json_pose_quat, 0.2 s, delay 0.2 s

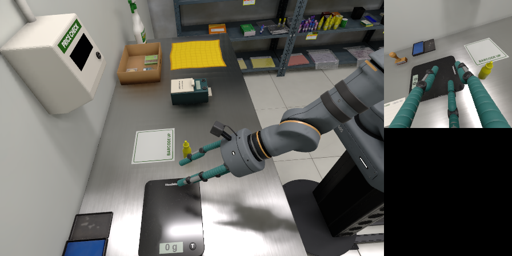R 664 124 112, 80 -8 -60, 21 -89 40, 54. Base. Camera 638 420 632, 1 -66 -75, -100 6 -6
{"arm": {"position": [0.664, 0.124, 0.112], "rotation": [0.136, 0.874, 0.188, 0.427], "gripper": 0.054}, "base": [0.000, 0.000, 0.000]}

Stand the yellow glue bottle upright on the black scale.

{"arm": {"position": [0.615, 0.050, 0.100], "rotation": [0.162, 0.885, 0.128, 0.416], "gripper": 0.060}}
